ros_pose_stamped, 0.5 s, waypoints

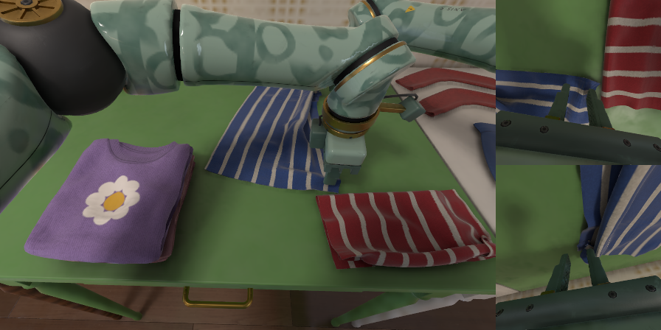R 783 -200 837, 49 6 -87, -2 100 6, 28. L 508 -151 830, 8 -11 -99, -98 17 -10, 28. Base. Head 0 50. Camera 245 0 1159, 64 0 -77, 0 -100 0
right_pose: {position: {x: 0.7832, y: -0.1998, z: 0.8367}, orientation: {x: -0.002, y: 0.966, z: 0.031, w: 0.255}}
right_gripper: {position: 0.0277}
left_pose: {position: {x: 0.5078, y: -0.1508, z: 0.8300}, orientation: {x: 0.640, y: -0.766, z: 0.067, w: 0.006}}
left_gripper: {position: 0.0284}
base: {forward: 0.0000, left: 0.0000, turn_left: 0.000}
head: {pan: 0.001, tilt: 0.873}

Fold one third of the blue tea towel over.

right_pose: {position: {x: 0.7070, y: -0.2138, z: 0.8991}, orientation: {x: 0.249, y: 0.951, z: 0.071, w: 0.168}}
left_pose: {position: {x: 0.5127, y: -0.0961, z: 0.8922}, orientation: {x: 0.639, y: -0.768, z: 0.050, w: 0.010}}
